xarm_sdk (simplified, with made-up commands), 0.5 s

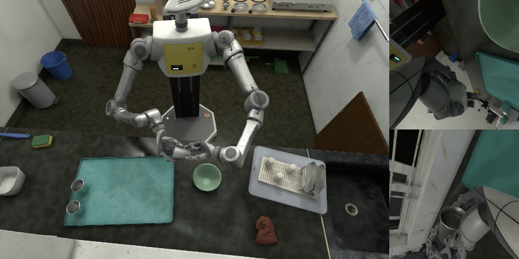R 656 -72 202, 54 84 0, 70 -45 -56, 50, tips 13 16 134, 26 83 135, 7 82 135, -11 47 60. L 665 -33 194, 10 -99 -9, 88 5 47, 44, tips 14 -20 134, 26 -78 135, 6 -82 135, -11 -43 65. Base. Camera 1092 -23 1137, -51 4 -86, 9 100 -1
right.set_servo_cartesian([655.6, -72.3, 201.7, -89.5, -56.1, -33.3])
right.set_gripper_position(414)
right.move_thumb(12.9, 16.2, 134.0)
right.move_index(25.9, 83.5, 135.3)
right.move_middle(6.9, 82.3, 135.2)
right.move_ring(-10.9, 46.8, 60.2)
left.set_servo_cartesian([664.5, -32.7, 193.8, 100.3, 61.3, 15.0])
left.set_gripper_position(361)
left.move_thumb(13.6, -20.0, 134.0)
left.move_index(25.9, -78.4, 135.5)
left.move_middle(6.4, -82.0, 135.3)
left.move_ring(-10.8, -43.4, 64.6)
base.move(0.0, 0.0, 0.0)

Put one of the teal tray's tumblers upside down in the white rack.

right.set_servo_cartesian([655.6, -71.6, 201.4, -89.6, -56.2, -33.3])
right.set_gripper_position(453)
right.move_thumb(12.6, 13.3, 133.5)
right.move_index(26.0, 86.4, 135.5)
right.move_middle(7.4, 85.9, 135.4)
right.move_ring(-10.8, 46.2, 60.6)
left.set_servo_cartesian([664.6, -32.8, 194.8, 100.2, 61.3, 15.0])
left.set_gripper_position(238)
left.move_thumb(15.5, -45.2, 128.0)
left.move_index(24.1, -65.0, 132.5)
left.move_middle(6.2, -66.6, 131.6)
left.move_ring(-10.8, -46.0, 60.7)
base.move(-0.1, -0.1, 0.0)
